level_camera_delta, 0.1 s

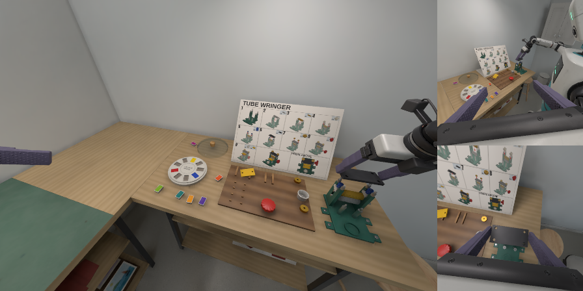R 432 323 311, 11 90 43, 97 0 -24, 103. L -278 148 134, 86 38 35, 45 -25 -85, 128. Base. Camera 489, 0 58 81, 100 0 0

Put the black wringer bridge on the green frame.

R514514496499506500490 L500500500 B500500500
